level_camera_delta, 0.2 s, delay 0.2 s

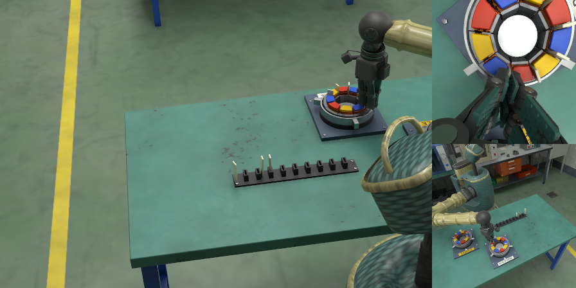R 360 1142 1639, -1 100 1, 68 0 74, 2. Base. Camera 1234, -4 61 79, 100 6 0

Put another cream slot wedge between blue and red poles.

R501503502498500499498 B500500500
